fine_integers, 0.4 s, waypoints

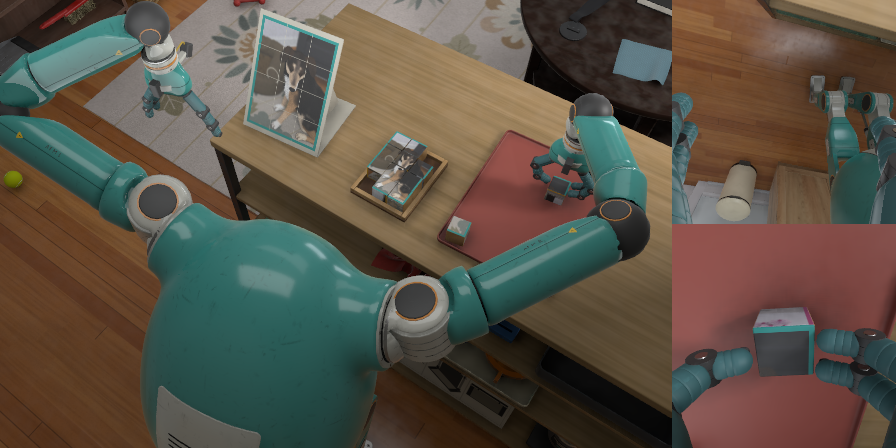R 595 -367 39, -1 0 -100, -6 -100 0, 42, tips 0 -30 130, 12 29 131, -12 29 131. L 306 346 244, 0 0 -100, 0 -100 0, 126, tips 0 75 145, 12 -74 147, -12 -74 147. Base. Camera -295 -320 1191, 45 26 -85, 43 -90 -5
59482,-36666,3944,31393,-1004,-157,4159,0,-2970,12965,1151,2915,13105,-1152,2884,13061,30637,34610,24379,31384,4,-42,12610,0,7514,14544,1152,-7405,14655,-1151,-7406,14654,0,0,0

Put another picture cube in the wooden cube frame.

59486,-36670,3960,31393,-1007,-153,3363,0,-2518,12861,1152,2458,12973,-1152,2480,12977,30633,34610,24379,31384,6,-43,12610,0,7514,14544,1151,-7405,14655,-1152,-7406,14654,0,-9,1
